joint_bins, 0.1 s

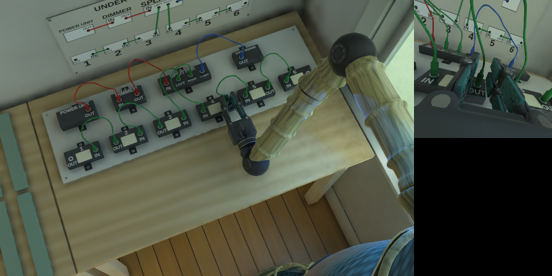R joints 86 18 32 102 -9 102 147, 776 -145 71, 98 -18 0, -18 -98 0, 24. Torso joints 778. Camera 224 287 1571, 30 -19 -94, -53 -85 0

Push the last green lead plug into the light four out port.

128 127 127 129 128 129 129 55 128
